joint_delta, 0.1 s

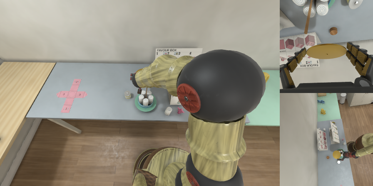R joints -44 16 9 118 89 -21 -63, 560 371 1118, 65 13 -75, -19 98 0, 125. Torso joints 303. Base. Camera 41 219 1779, 49 17 -85, 33 -94 0

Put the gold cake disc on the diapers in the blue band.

R486440482567553489457491 B500500500
